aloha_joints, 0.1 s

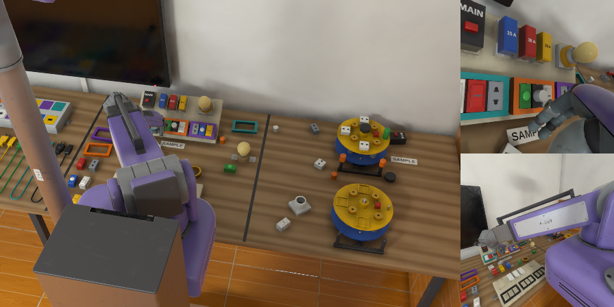R joints -32 70 78 -40 -67 92, 587 208 73, 0 0 -100, 70 -71 0, 37, tips 15 21 122, 24 74 123, 7 73 123, -9 31 79, -18 32 70. Torso joints 702. Base. Camera -623 -305 1312, 68 13 -72, 19 -98 0
[-0.552, 1.228, 0.078, -0.695, -1.161, 1.606, 0.40, 0.015, 0.021, 0.122, 0.024, 0.074, 0.123, 0.007, 0.073, 0.123, -0.009, 0.031, 0.079, -0.018, 0.032, 0.070, 0.702, 0.000, 0.000, 0.000]

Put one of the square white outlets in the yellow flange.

[-0.552, 1.195, 0.084, -0.705, -1.131, 1.621, 0.40, 0.015, 0.021, 0.122, 0.024, 0.074, 0.123, 0.007, 0.073, 0.123, -0.009, 0.031, 0.078, -0.018, 0.032, 0.070, 0.702, 0.000, 0.000, 0.000]
